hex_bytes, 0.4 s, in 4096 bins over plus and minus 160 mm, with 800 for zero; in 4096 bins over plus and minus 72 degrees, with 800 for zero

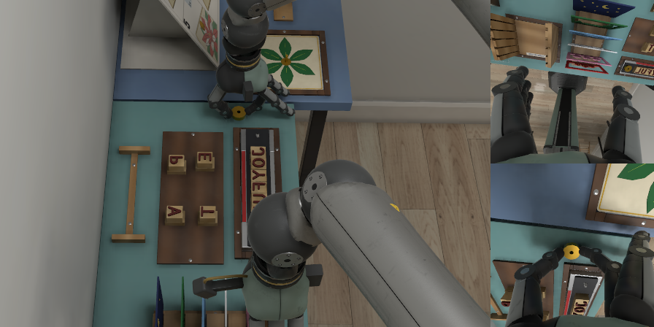R 47 1201 905, 0 100 0, 98 0 22, 21, tips 0 -22 144, 23 94 137, 0 17 146, -23 92 138. L 77 964 397, 0 100 0, -9 0 100, 126, tips 0 76 145, 23 -74 147, 0 -74 147, -23 -74 147. Base. Camera 1214, 4 84 55, 100 -5 0

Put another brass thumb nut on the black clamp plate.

6BB86459E80180D664F2D8007E08108007BF82B80083A81A8007D3825800800800800800800000800800800800800800800800800800800800800800800
